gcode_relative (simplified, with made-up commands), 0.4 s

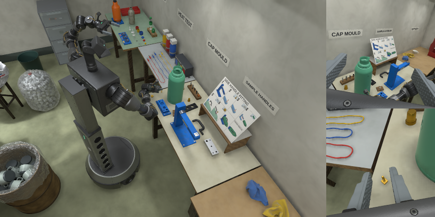R 637 -58 69, 82 -1 -58, -2 -100 0, 31. L 407 224 647, 38 -92 -8, -93 -37 -9, 110. Base. Camera -443 -1089 1505, 48 44 -76, 70 -72 3

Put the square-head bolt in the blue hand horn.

T1 G91 G1 X2.7 Y0.3 Z-7.2 A-0.2 B-0.1 C-0.2 S30.5
